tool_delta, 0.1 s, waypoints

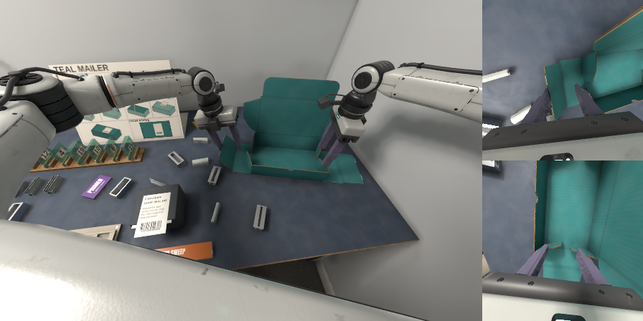R 293 428 367, -2 100 -2, 17 2 99, 73. L -40 454 420, 26 97 -2, 96 -26 -12, 62. Base. Head 12 52. Camera 508, 0 79 62, 100 0 0

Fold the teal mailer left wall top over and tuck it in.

R495498521502498500502 L502503500500499500491 B500500500 E499500
